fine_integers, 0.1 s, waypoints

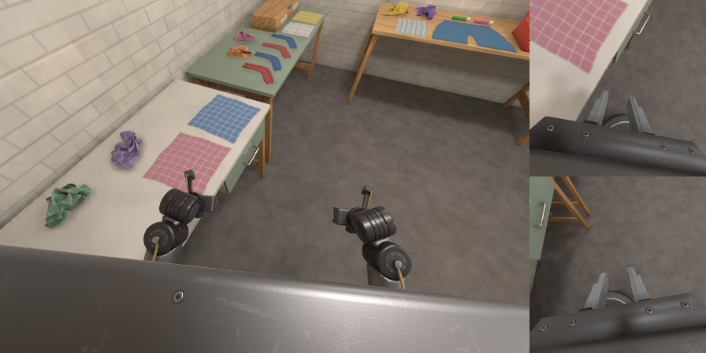R 406 -233 961, 50 0 -87, 0 -100 0, 34. L 406 237 961, 50 0 -87, 0 -100 0, 34. Base. Head 6 57. Camera 119 7 1598, 54 5 -84, 10 -99 0
40585,-23341,96111,30319,4,8103,3447,40621,23681,96099,30321,-33,8099,3432,0,0,0,1002,9988

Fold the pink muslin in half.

40594,-23343,96106,30428,160,8169,3447,40650,23603,96091,30377,-248,8165,3510,144,0,-2,1154,10045
